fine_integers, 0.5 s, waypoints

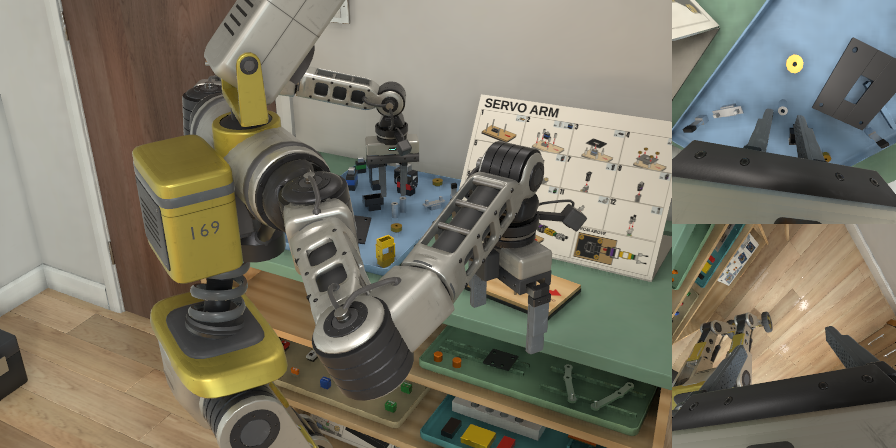R 220 -409 249, 0 0 -100, 0 -100 0, 110. L 469 330 71, 0 0 -100, -90 43 0, 31. Base. Camera -344 -1146 876, 37 81 -46, 90 -44 -6
21992,-40898,24918,-31415,7,0,11000,46930,33035,7054,-16810,26522,12,3086,0,0,0

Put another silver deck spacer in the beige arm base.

21974,-40874,24909,-31416,2,0,11000,47142,32806,3101,-16812,26513,17,3086,-1,1,1
